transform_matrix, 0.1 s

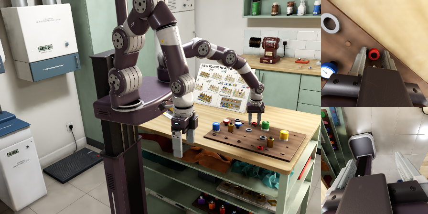R 330 -248 269, 0 0 -100, 0 -100 0, 94. L 416 553 28, -2 7 -100, 94 34 0, 38. Base. Camera 693 -1024 759, -46 81 -37, 88 48 -6
right matrix: 1.000 0.000 -0.002 0.330 0.000 -1.000 0.000 -0.248 -0.002 0.000 -1.000 0.269; gripper: 0.094
left matrix: -0.344 0.939 -0.021 0.416 0.936 0.345 0.071 0.553 0.074 0.005 -0.997 0.028; gripper: 0.038
base: 0.000 0.000 0.000

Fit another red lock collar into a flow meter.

left matrix: -0.344 0.939 -0.022 0.416 0.936 0.345 0.070 0.553 0.074 0.004 -0.997 0.027; gripper: 0.000
